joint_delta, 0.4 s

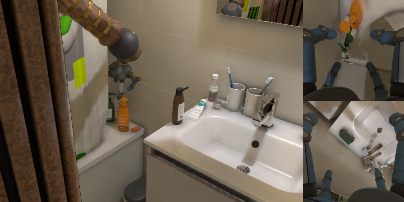R joints -24 95 93 94 85 87 20, 693 -472 1269, 0 0 -100, 0 100 0, 195, tips 0 -110 179, 109 0 179, 0 109 179, -109 0 179. L joints -20 48 86 65 -60 -56 10, 732 545 844, 12 36 -93, -56 -74 -36, 110, tips 0 65 179, 65 0 179, 0 -65 179, -65 0 179. Torso joints 555. Camera -276 -533 1517, 69 57 -46, 64 -76 2

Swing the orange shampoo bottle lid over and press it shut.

L583523500385434515663496t500500501i500500501m500500501r500500501
